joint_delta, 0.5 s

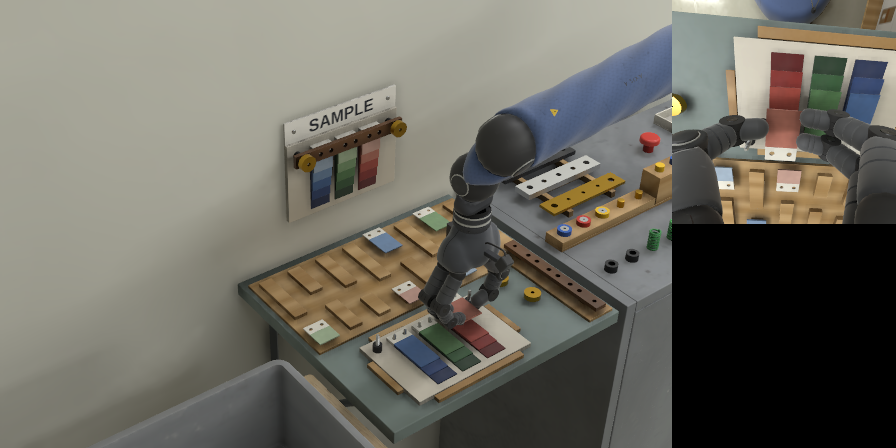R joints 136 29 -113 122 -70 34 96, 597 -79 45, -1 0 -100, 10 99 0, 32, tips 0 -28 158, 15 26 160, -15 25 160. Torso joints 429. Base. Camera -318 1038 1225, 61 -55 -57, -67 -74 0

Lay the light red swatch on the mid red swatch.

R484501496511509479505497t500501500i500499500m500499500 B500500500
